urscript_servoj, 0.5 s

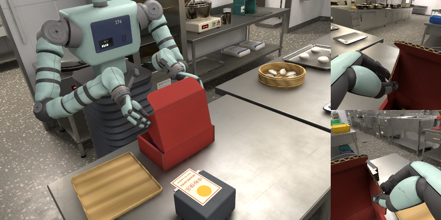R joints 32 34 -30 116 27 -95 142, 557 -162 163, 59 47 -65, 64 -77 2, 1, tips 17 32 104, 18 47 107, 4 43 106. L joints 36 9 -33 107 12 -105 143, 552 46 165, 61 -44 -66, -60 -80 -3, 3, tips 18 -36 104, 17 -55 107, 3 -48 106. Torso joints 267. Base. Camera 1165 -509 591, -72 49 -49, 61 79 -10
servoj([0.5627, 0.5851, -0.5264, 2.0246, 0.4631, -1.6508, 2.4862]) # right
rq_move(252) # right
set_thumb([0.017, 0.032, 0.104]) # right
set_index([0.018, 0.047, 0.107]) # right
set_middle([0.004, 0.043, 0.106]) # right
servoj([0.6234, 0.1559, -0.5815, 1.8709, 0.2059, -1.8359, 2.4909]) # left
rq_move(246) # left
set_thumb([0.018, -0.036, 0.104]) # left
set_index([0.017, -0.055, 0.107]) # left
set_middle([0.003, -0.048, 0.106]) # left
set_torso([0.267])
set_base([0.000, 0.000, 0.0000])

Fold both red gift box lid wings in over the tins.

servoj([0.4481, 0.6114, -0.5866, 2.0561, 0.3270, -1.5222, 2.4986]) # right
rq_move(255) # right
set_thumb([0.015, 0.047, 0.098]) # right
set_index([0.017, 0.030, 0.101]) # right
set_middle([0.004, 0.036, 0.102]) # right
servoj([0.5194, 0.2039, -0.6733, 1.9065, 0.1172, -1.7346, 2.5289]) # left
rq_move(255) # left
set_thumb([0.015, -0.051, 0.098]) # left
set_index([0.017, -0.036, 0.101]) # left
set_middle([0.004, -0.039, 0.102]) # left
set_torso([0.266])
